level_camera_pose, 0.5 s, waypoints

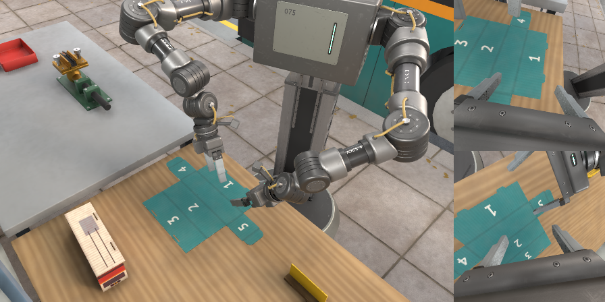R -27 803 756, 21 91 -37, 35 -42 -84, 90. L 72 881 744, -48 71 52, 76 4 65, 110. Base. Camera 1741, 0 69 73, 100 0 0
R493701439521591463535458416090 L518720436452571552576504565110 B500500500

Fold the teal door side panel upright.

R485717435534584457438485423082 L518723436452571552576504565110
